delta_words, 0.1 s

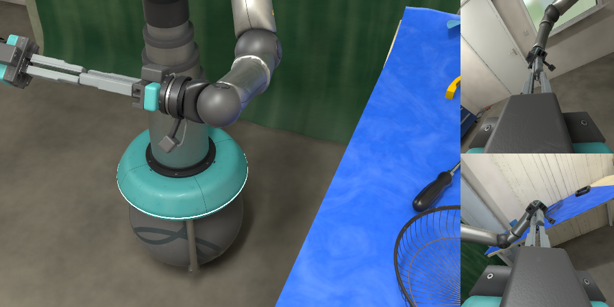R -270 616 857, 94 0 -35, -29 56 -78, 6. L -243 614 847, -93 1 36, 33 37 87, 13. Camera 823, -1 68 73, 100 2 0

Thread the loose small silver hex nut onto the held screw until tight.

R left 1 tipnear 27 tipleft 10 close 6 L right 0 tipaway 28 tipright 11
